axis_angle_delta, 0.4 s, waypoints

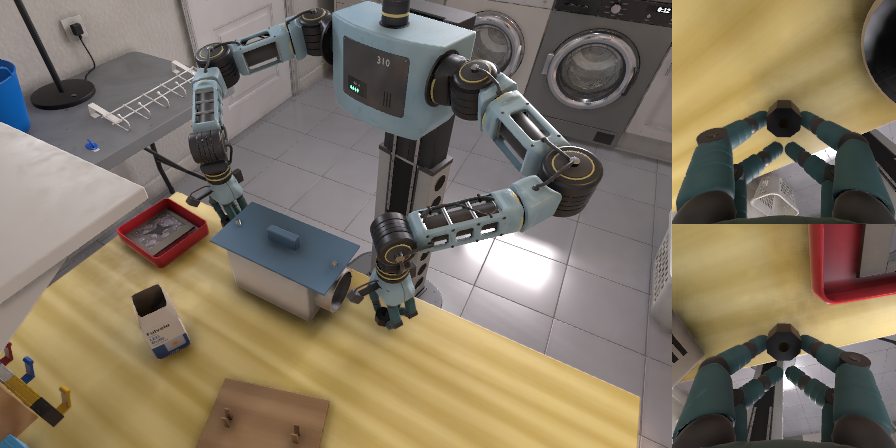R 485 -121 43, -9 0 -100, -1 -100 0, 27, tips 19 -22 131, 19 22 131, -19 9 127, -19 -8 127. L 423 340 42, -8 3 -100, -30 -95 0, 27, tips 19 21 131, 19 -22 131, -19 -9 127, -19 9 127. Base. Camera 842 609 756, -50 -51 -69, -71 71 -1

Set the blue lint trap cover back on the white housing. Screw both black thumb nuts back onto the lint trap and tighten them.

right position: 0.7 0.6 7.5; rotation: 0.04 -0.05 1.00 28.3; gripper: 1.2; thumb: 0.0 0.8 -0.2; index: 0.0 -1.4 -0.4; middle: 0.0 0.0 0.0; ring: 0.0 0.0 0.0
left position: 0.1 -1.6 6.6; rotation: -0.01 0.00 1.00 7.0; gripper: 1.3; thumb: 0.0 -0.9 -0.2; index: 0.0 1.4 -0.4; middle: 0.0 0.0 0.0; ring: 0.0 0.0 0.0
base: 0.0 0.0 0.0
